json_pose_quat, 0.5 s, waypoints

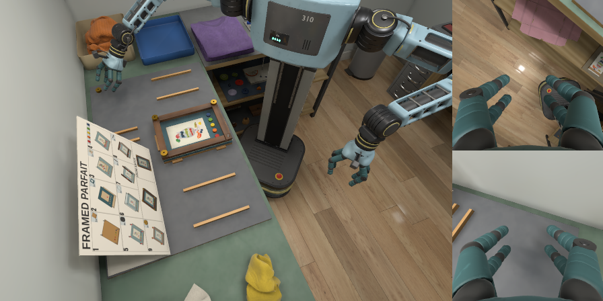R 383 -693 885, 61 -26 -74, -40 -92 -1, 58, tips 18 -37 131, 19 37 131, -19 37 131, -19 -37 131. L 403 312 905, 24 -4 -97, -17 -99 0, 55, tips 19 35 131, 19 -35 131, -19 -35 131, -19 35 131. Base. Camera 908 134 1636, -49 -24 -84, -43 90 -1
{"right": {"position": [0.383, -0.693, 0.885], "rotation": [0.068, 0.914, -0.193, 0.351], "gripper": 0.058, "thumb": [0.018, -0.037, 0.131], "index": [0.019, 0.037, 0.131], "middle": [-0.019, 0.037, 0.131], "ring": [-0.019, -0.037, 0.131]}, "left": {"position": [0.403, 0.312, 0.905], "rotation": [0.010, 0.989, -0.083, 0.123], "gripper": 0.055, "thumb": [0.019, 0.035, 0.131], "index": [0.019, -0.035, 0.131], "middle": [-0.019, -0.035, 0.131], "ring": [-0.019, 0.035, 0.131]}, "base": [0.000, 0.000, 0.000]}

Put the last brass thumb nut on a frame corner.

{"right": {"position": [0.381, -0.802, 0.847], "rotation": [0.137, 0.862, -0.355, 0.334], "middle": [-0.019, 0.036, 0.132]}, "left": {"thumb": [0.019, 0.036, 0.131], "index": [0.019, -0.036, 0.131], "middle": [-0.019, -0.036, 0.131], "ring": [-0.019, 0.036, 0.131]}}
